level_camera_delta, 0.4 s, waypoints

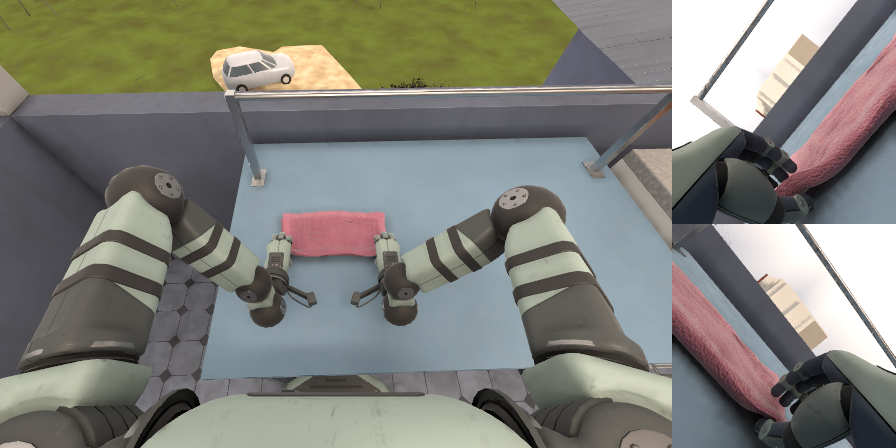R 111 652 339, -1 83 56, -1 -56 83, 24, tips 13 21 104, 18 57 105, 4 57 105, -11 57 102. L -124 652 338, 0 82 57, 1 57 -82, 23, tips 12 -21 105, 18 -56 105, 3 -57 105, -11 -57 102. Base. Head 0 57. Camera 1475, 0 84 54, 100 0 0

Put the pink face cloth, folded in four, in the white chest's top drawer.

R501479471496500500499t500501500i500500500m500500500 L501478471497500500499t500499500i500500500m500500500r500500500 B500500500
